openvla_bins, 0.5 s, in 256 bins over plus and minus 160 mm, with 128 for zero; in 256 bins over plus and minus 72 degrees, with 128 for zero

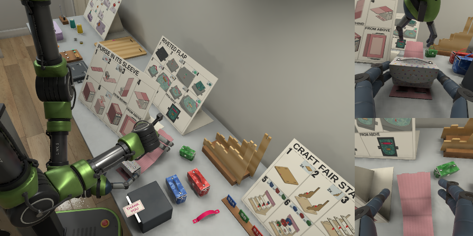R -73 78 1038, 34 25 91, 72 55 -42, 99, tips 0 -59 145, 12 58 147, -12 57 146. L -192 188 981, 69 -40 61, 71 53 -46, 87, tips 0 52 145, 12 -53 147, -12 -52 147. Base. Camera 1725, 9 -72 -69

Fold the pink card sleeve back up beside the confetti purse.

131 134 138 122 98 145 202 128 128 128 128 128 128 128 128 128 128 128 128 128 128 128 147 128 128 128 128 128 128 128 128 128 128 128 128
